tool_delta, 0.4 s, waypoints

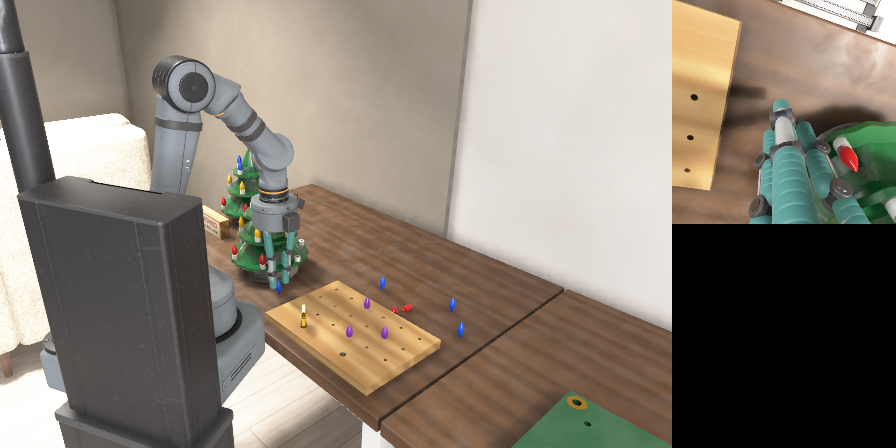R -128 617 1062, 0 100 0, -98 0 -19, 24. Base. Camera 664, 1 41 91, 100 -1 0

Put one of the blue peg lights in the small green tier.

R500500523500500500500 B500500500
